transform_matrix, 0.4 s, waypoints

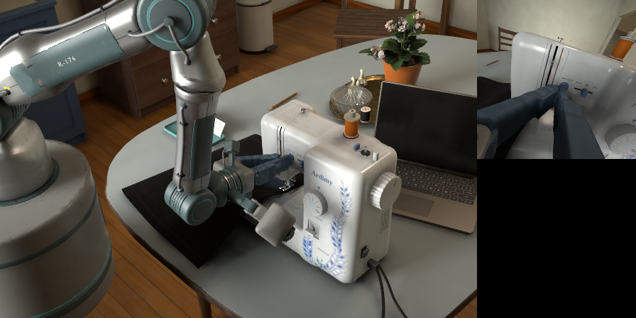R 472 -312 958, 98 -10 -17, -10 -99 1, 0. Base. Camera -312 -979 1683, 58 59 -57, 68 -73 -7
matrix: 0.165 -0.100 0.981 0.472 -0.012 -0.995 -0.100 -0.312 0.986 0.005 -0.166 0.958; gripper: 0.000
base: 0.000 0.000 0.000

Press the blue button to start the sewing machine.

matrix: 0.165 -0.101 0.981 0.422 -0.011 -0.995 -0.101 -0.332 0.986 0.006 -0.165 0.932
